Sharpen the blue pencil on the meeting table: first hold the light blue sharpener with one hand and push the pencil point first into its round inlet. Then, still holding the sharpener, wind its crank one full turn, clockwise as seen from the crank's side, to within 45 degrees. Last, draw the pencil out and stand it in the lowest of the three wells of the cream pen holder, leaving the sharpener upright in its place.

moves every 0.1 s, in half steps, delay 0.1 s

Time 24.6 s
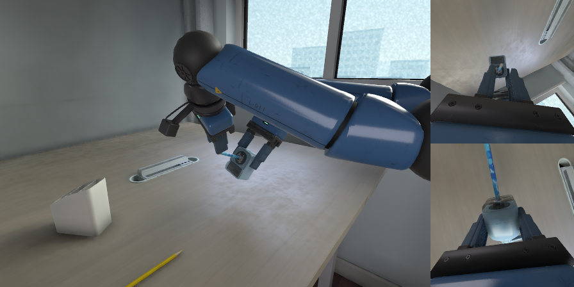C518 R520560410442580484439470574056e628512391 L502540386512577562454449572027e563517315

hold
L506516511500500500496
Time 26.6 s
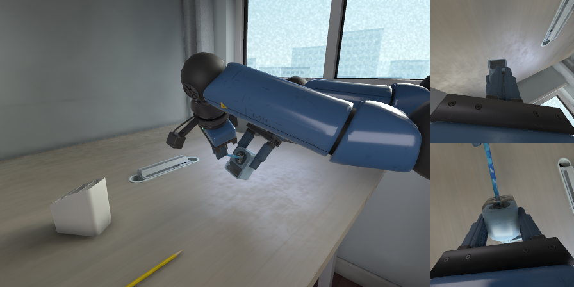C518 R520560410442580484439470574056e628512391 L503547391511577562453449572005e564517316

R501500502 L460474459499502503500
R503502509498504494500 L438468456497502514500
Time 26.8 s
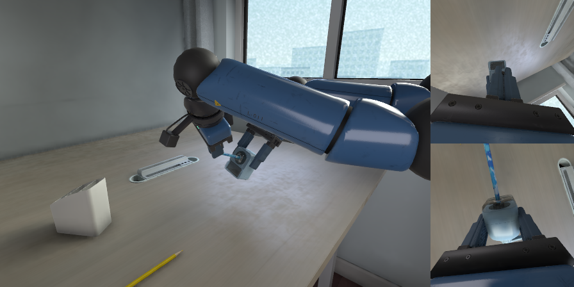C518 R520560410442580484439470574056e628512391 L500545388511577562453449572005e562517315

R506504517496510489500 L415464458491504529500
R511508526495516480500 L397460467486506543500
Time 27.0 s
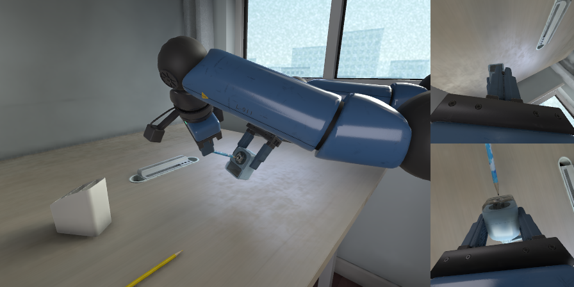C518 R520560411443581484440472575056e628512392 L493541383509578562456447573005e559516315

R513512531496520476500 L386456479481508554500
R513512536495520474500 L384452484477510559500
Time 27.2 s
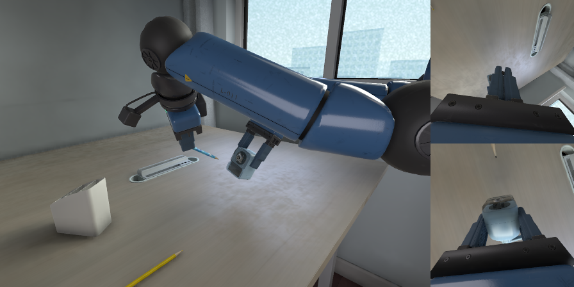C518 R521561414448584486442478578056e626511393 L482537379498582558467445576005e554513316

R515512537495522474500 L385450486475510560500
R515510537498524475500 L382452485473510561500
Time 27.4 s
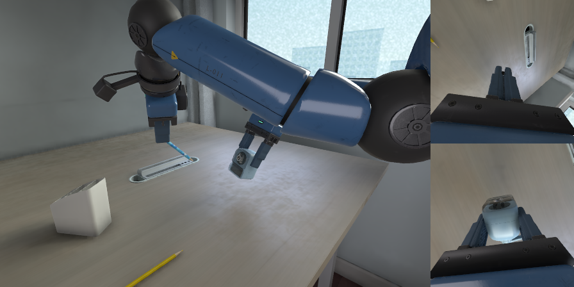C518 R522563418455589488447485583056e623509395 L469532377482584551482446582005e549511318

R517510534499524475500 L379458484471510561500
R515510537499524475500 L378476484467510563500
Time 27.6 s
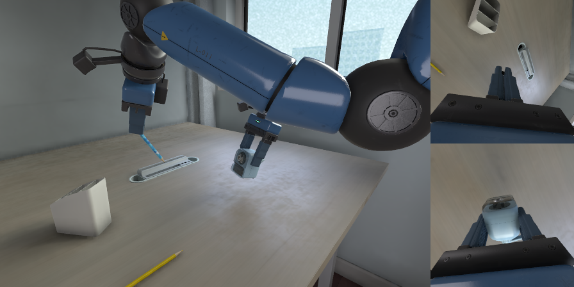C518 R524564422463592490453491588056e619506397 L456527376465583544497452588005e545508321

R516510539499526475500 L379496484465508561500
R515508535500524477500 L393518487468506554500
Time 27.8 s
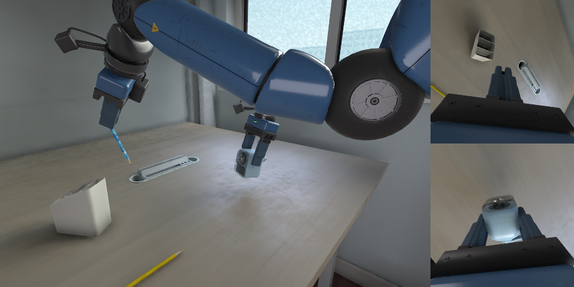C518 R526566426472596493461495592056e616503399 L443524374448577536510463592005e542506322

R512506528501518480500 L414532490474504545500
R509504518502512487500 L440534492480504533500
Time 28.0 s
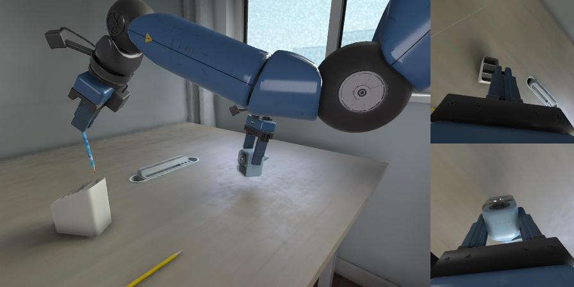C518 R527567430480598495470499595056e612500401 L430526372434569529519478596005e540504324

R506502511502508493500 L464524496487502522500
R504500505501504497500 L484510497
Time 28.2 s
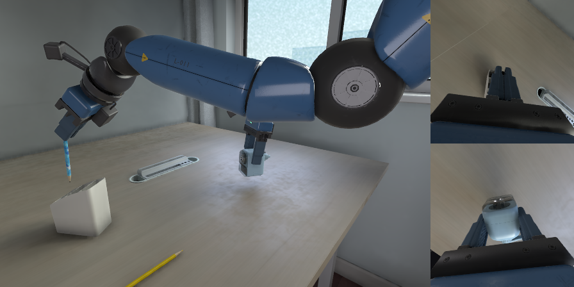C518 R528568432485599496474500597056e609497402 L423530372426562525522488597005e539503324

R503498501 L498504501499500503500
hold
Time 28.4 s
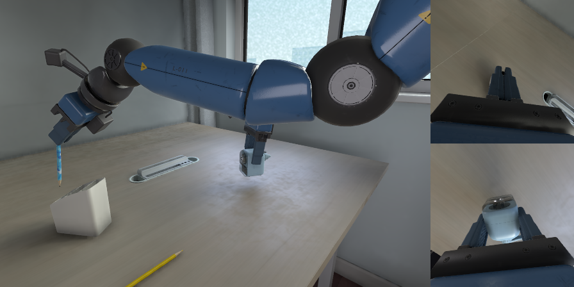C518 R529568433487599497476500597056e609497403 L421531371423560523523492597005e538503325

hold
hold
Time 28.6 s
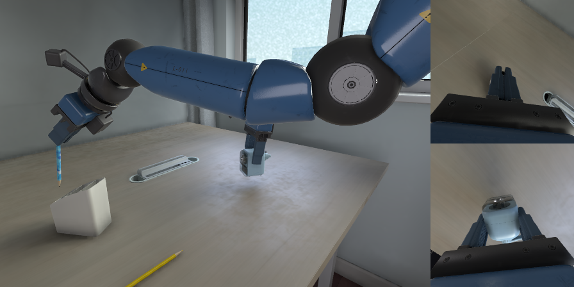C518 R529568433486599497476500597056e609497403 L421531371423560523523492597005e538503325

R499506498 L497520499
R500512500 L495544498
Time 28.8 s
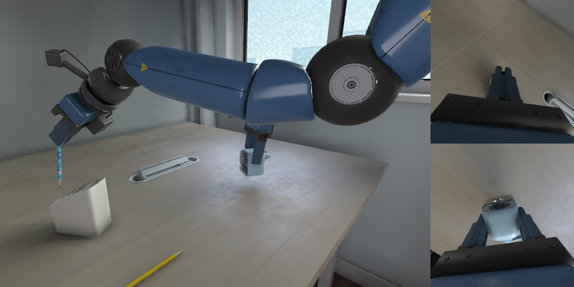C518 R529568433486599497476500597056e609497403 L421531372423560523523492597005e538503325

R500516500 L492566496
R500520500 L490580497
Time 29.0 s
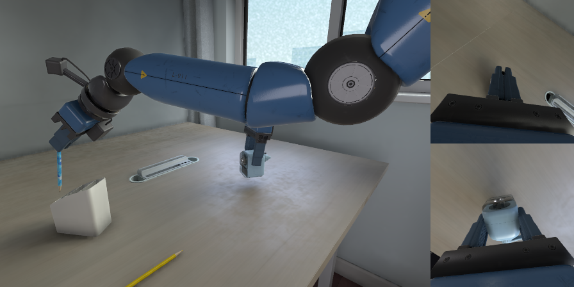C518 R529569433486599497476500597056e608496403 L420536371423560523523492597005e538502325

R500524500 L489584498
R500522500 L489576498
